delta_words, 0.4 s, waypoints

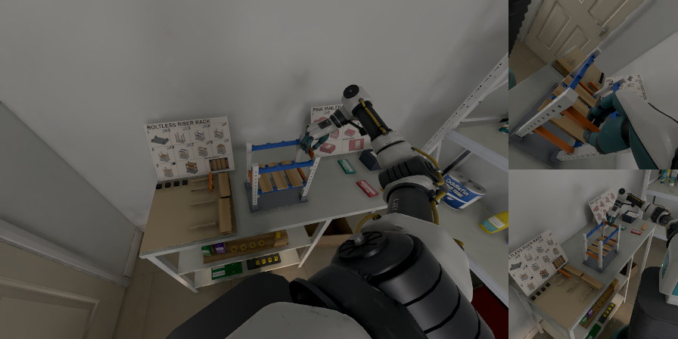R 229 448 557, -16 98 11, -96 -13 -23, 7, tips 16 36 124, 24 59 125, 6 58 125, -10 43 56, -22 42 51. Base. Camera 712, 0 71 70, 100 0 0

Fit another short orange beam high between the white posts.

R left 6 down 3 near 2 tipaway 2 tipright 8 close 7t501516494i498491497m499491495r500500500l500500500 B500500500
